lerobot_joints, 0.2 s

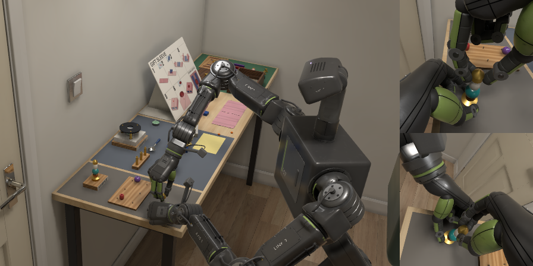R joints 114 53 -130 116 76 -30 30, 463 -168 82, -1 2 -100, 76 65 0, 10, tips 15 34 124, 23 60 125, 6 59 125, -10 43 56, -22 42 50. L joints 52 14 -77 91 33 -37 82, 467 -166 13, -16 -69 -70, -97 25 -3, 14, tips 17 -27 125, 15 -66 125, 6 -45 63, -10 -43 56, -22 -42 51. Torso joints 420. Base. Camera 622 1174 1094, -17 -85 -49, -99 15 8
{"right_j1.pos": 113.8, "right_j2.pos": 53.0, "right_j3.pos": -130.3, "right_j4.pos": 116.0, "right_j5.pos": 76.0, "right_j6.pos": -30.2, "right_j7.pos": 30.0, "right_grip.pos": 11, "right_thumb_x.pos": 14.6, "right_thumb_y.pos": 34.2, "right_thumb_z.pos": 123.9, "right_index_x.pos": 23.4, "right_index_y.pos": 60.5, "right_index_z.pos": 125.2, "right_middle_x.pos": 6.3, "right_middle_y.pos": 58.7, "right_middle_z.pos": 125.0, "right_ring_x.pos": -9.9, "right_ring_y.pos": 43.0, "right_ring_z.pos": 55.9, "right_little_x.pos": -21.9, "right_little_y.pos": 41.7, "right_little_z.pos": 50.5, "left_j1.pos": 52.2, "left_j2.pos": 14.4, "left_j3.pos": -77.3, "left_j4.pos": 90.7, "left_j5.pos": 33.2, "left_j6.pos": -37.3, "left_j7.pos": 82.4, "left_grip.pos": 14, "left_thumb_x.pos": 16.7, "left_thumb_y.pos": -26.9, "left_thumb_z.pos": 124.5, "left_index_x.pos": 15.1, "left_index_y.pos": -66.0, "left_index_z.pos": 125.0, "left_middle_x.pos": 6.2, "left_middle_y.pos": -45.1, "left_middle_z.pos": 62.8, "left_ring_x.pos": -9.9, "left_ring_y.pos": -42.9, "left_ring_z.pos": 55.7, "left_little_x.pos": -21.7, "left_little_y.pos": -41.7, "left_little_z.pos": 51.2, "t1.pos": 419.7, "forward.pos": 0.0, "left.pos": 0.0, "turn_left.pos": 0.0}

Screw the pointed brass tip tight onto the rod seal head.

{"right_j1.pos": 106.4, "right_j2.pos": 54.3, "right_j3.pos": -120.2, "right_j4.pos": 120.8, "right_j5.pos": 58.0, "right_j6.pos": -45.1, "right_j7.pos": 58.3, "right_grip.pos": 0, "right_thumb_x.pos": 16.6, "right_thumb_y.pos": 43.9, "right_thumb_z.pos": 121.3, "right_index_x.pos": 22.5, "right_index_y.pos": 55.4, "right_index_z.pos": 123.7, "right_middle_x.pos": 6.4, "right_middle_y.pos": 55.2, "right_middle_z.pos": 123.6, "right_ring_x.pos": -10.1, "right_ring_y.pos": 43.2, "right_ring_z.pos": 55.8, "right_little_x.pos": -21.5, "right_little_y.pos": 41.8, "right_little_z.pos": 50.4, "left_j1.pos": 52.1, "left_j2.pos": 14.3, "left_j3.pos": -77.4, "left_j4.pos": 90.5, "left_j5.pos": 33.1, "left_j6.pos": -37.4, "left_j7.pos": 82.4, "left_grip.pos": 0, "left_thumb_x.pos": 16.7, "left_thumb_y.pos": -37.9, "left_thumb_z.pos": 121.5, "left_index_x.pos": 16.5, "left_index_y.pos": -55.3, "left_index_z.pos": 122.2, "left_middle_x.pos": 6.2, "left_middle_y.pos": -44.4, "left_middle_z.pos": 62.5, "left_ring_x.pos": -10.0, "left_ring_y.pos": -43.1, "left_ring_z.pos": 55.3, "left_little_x.pos": -21.2, "left_little_y.pos": -41.2, "left_little_z.pos": 51.6, "t1.pos": 419.4, "forward.pos": 0.0, "left.pos": 0.1, "turn_left.pos": 0.0}
